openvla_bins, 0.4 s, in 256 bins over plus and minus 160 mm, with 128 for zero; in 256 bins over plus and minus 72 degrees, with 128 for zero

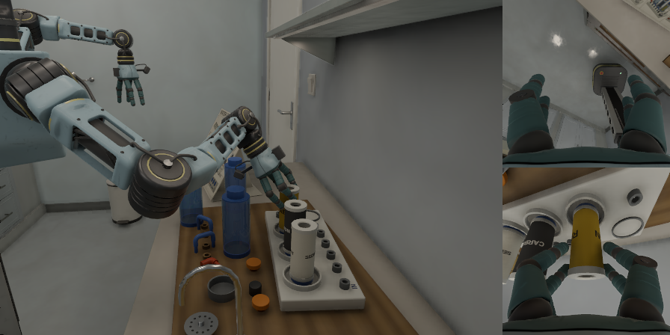R 93 72 822, 56 82 14, 23 -31 92, 47, tips 19 -32 131, 19 31 131, -19 31 131, -19 -31 131. L -467 -258 1243, 0 95 31, 67 23 -70, 112, tips 19 66 131, 19 -66 131, -19 -66 131, -19 66 131. Base. Camera 470, 0 -95 -32

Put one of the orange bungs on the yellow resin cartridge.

119 98 122 127 125 128 107 128 128 128 128 128 128 128 128 128 128 128 128 128 128 128 128 128 128 255 128 128 128 128 128 128 128 128 128 128 128 128 128 128 128
